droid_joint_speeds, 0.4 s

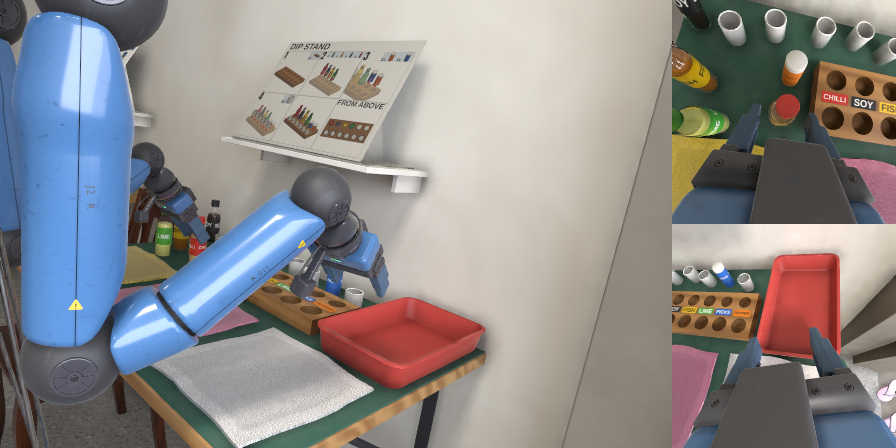R joints 20 -7 139 26 -88 -25, 484 -256 159, 74 20 -64, 26 -97 0, 70. L joints 16 1 122 10 -86 -13, 534 304 87, 62 0 -79, 0 -100 0, 64. Torso joints 637. Base. Camera -108 -700 384, 74 64 -19, 67 -73 15

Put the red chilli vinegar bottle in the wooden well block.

[0.00, 0.00, 0.00, 0.00, 0.00, 0.00, 0.26, -0.04, 0.05, -0.24, -0.04, 0.17, 0.00, 0.35, 0.000, 0.000, 0.000, 0.000]
